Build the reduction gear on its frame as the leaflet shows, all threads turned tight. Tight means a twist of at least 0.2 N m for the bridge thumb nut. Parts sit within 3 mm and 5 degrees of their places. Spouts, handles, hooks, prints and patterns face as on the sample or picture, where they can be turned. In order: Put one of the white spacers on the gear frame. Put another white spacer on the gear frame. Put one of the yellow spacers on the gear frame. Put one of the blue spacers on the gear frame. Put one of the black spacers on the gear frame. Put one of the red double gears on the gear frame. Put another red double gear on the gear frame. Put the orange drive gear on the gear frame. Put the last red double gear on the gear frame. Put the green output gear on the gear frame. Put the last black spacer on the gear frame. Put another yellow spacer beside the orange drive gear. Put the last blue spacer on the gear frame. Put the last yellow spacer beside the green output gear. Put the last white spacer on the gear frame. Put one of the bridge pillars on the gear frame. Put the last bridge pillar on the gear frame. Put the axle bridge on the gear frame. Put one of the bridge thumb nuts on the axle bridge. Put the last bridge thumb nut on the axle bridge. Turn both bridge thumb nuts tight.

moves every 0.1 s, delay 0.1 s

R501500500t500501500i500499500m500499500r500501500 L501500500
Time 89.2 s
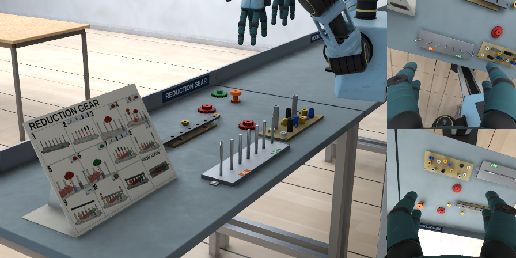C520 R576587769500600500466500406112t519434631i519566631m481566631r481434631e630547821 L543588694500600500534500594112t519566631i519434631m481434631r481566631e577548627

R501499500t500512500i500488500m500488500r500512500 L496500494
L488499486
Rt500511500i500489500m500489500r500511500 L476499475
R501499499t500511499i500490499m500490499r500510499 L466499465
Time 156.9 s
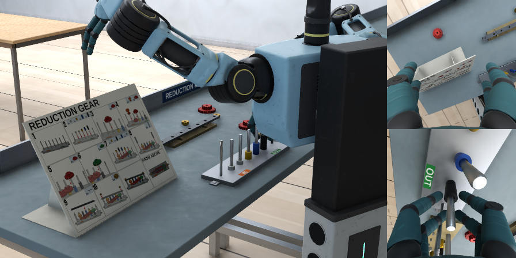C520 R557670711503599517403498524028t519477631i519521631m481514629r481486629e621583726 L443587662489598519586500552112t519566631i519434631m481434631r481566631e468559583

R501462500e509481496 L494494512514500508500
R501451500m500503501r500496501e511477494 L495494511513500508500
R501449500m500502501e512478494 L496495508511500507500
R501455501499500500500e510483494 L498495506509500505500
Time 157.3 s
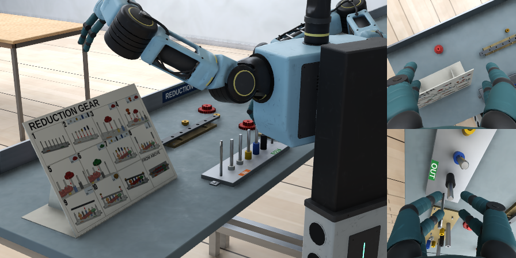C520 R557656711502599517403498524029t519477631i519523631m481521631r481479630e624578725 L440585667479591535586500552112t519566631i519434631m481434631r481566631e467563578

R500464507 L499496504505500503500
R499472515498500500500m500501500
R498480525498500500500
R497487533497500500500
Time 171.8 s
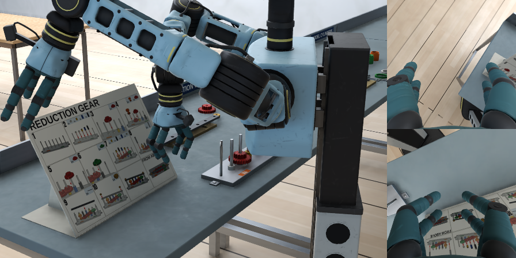C520 R486647610499600499419499441035t519474631i519525631m481526631r481475631e495572684 L426584512453588501503500600112t519566631i519434631m481434631r481566631e518569492

R500473501498506499500r500493500
R498456503496509498500m500506500
R497445504495511497500
R494439506494513496500t500499500e514483515
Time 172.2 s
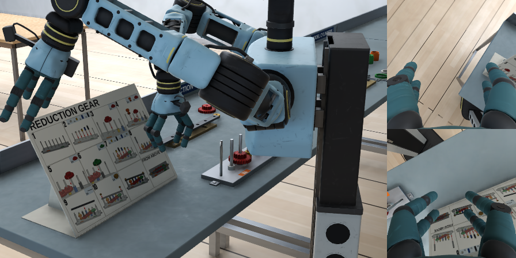C520 R485637610500600496415498448046t519469631i519531631m481531631r481469631e496570686 L426585512453588501503500600112t519566631i519434631m481434631r481566631e518569492

R491438508494514496500e514483514
R487444511494513497500e513486513
R484453514495511498500
R478464521495511498500
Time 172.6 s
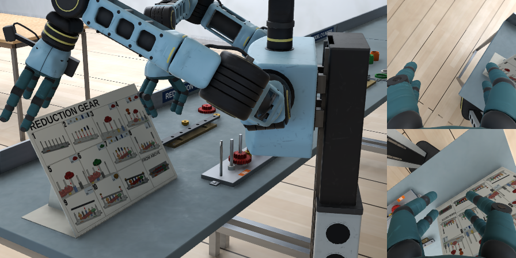C520 R481616613503599489407499462047t519468631i519532631m481532631r481468631e501564692 L426585512453588501503500600112t519566631i519434631m481434631r481566631e518569492

R470473528495511498500
R462484535494513498500
R456493541494513499500e505511520
R452498544493514499500e505512519
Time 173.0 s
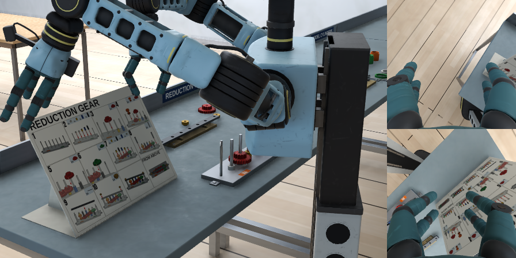C520 R469607623504598481403499476047t519468631i519532631m481532631r481468631e504565698 L426585512453588501503500600112t519566631i519434631m481434631r481566631e518569492

R451500545493514499500e504512516
R452500545493515500500
R452500545494515500500
R452500545494515501500
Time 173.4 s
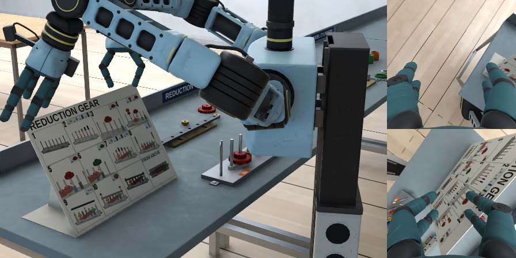C520 R452607638502596472400500494047t519468631i519532631m481532631r481468631e505569705 L426585512453588501503500600112t519566631i519434631m481434631r481566631e518569492

R451500545494514501500
R452500545494514501500
R452500545493514502500e490508491
R452500545493514502500e488505484
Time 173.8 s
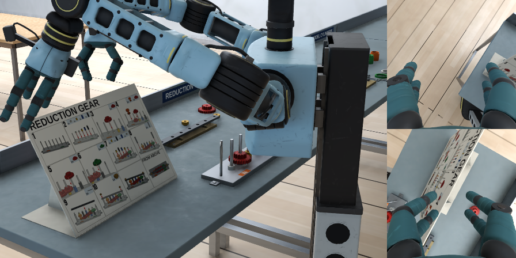C520 R434607654496593464401501511047t519468631i519532631m481532631r481468631e504574705 L426585512453588501503500600112t519566631i519434631m481434631r481566631e518569492

R452500545494514503500e483507476
R456502541495514503500e479509469
R462506536496512503500
R470514528496511503500
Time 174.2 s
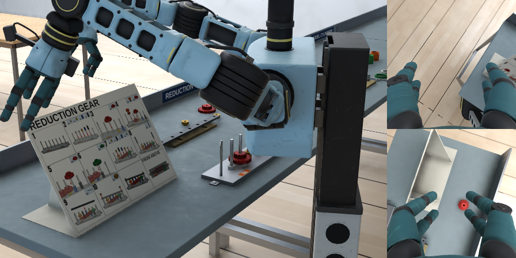C520 R417607669488590458404501528047t519468631i519532631m481532631r481468631e498576698 L426584512453588501503500600112t519566631i519434631m481434631r481566631e518569492

R478523522496510503500
R483537517496511503500
R486548516495512503500
R489557514495514503500
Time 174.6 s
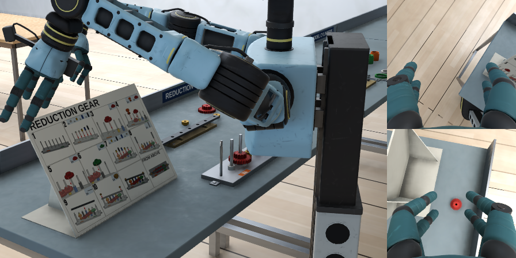C520 R408616677481587455408500540047t519468631i519532631m481532631r481468631e493582690 L426585511453588501503500600112t519566631i519434631m481434631r481566631e518569492

R492561512494515504500e512529537
R495564508494515504500e514530534
R497565506494515504500e515530528
R499565504494514505500e515531523
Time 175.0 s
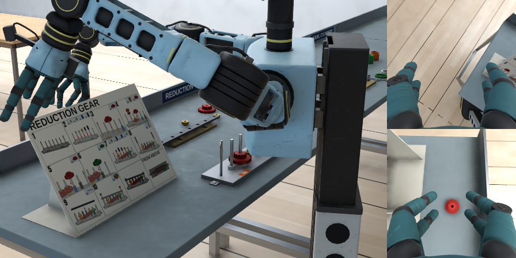C520 R404638681469583453417500555047t519468631i519532631m481532631r481468631e497592702 L426584512453588501503500600112t519566631i519434631m481434631r481566631e518569492

R500564503494514505500
R501556502495512505500
R501544502496510504500
R502527501498506503500
